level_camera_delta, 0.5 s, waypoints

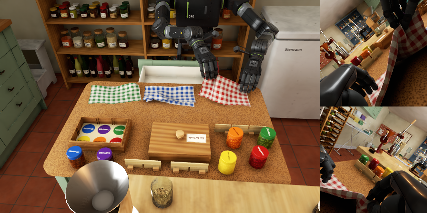R 216 634 930, 21 91 -37, 22 -41 -88, 0, tips 15 45 122, 23 56 125, 5 55 125, -13 50 122, -28 52 109. L 368 704 919, -19 90 -39, 40 43 81, 36, tips 15 -21 124, 21 -72 125, 4 -72 125, -13 -73 122, -28 -75 109. Base. Camera 1590, -2 66 75, 100 3 0

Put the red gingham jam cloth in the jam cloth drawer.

R500500500t503523488i497484493m500492497r500500500l500500500 L490500497498504502492t500492499i500504500m500503500r500506500l500507500 B500500500
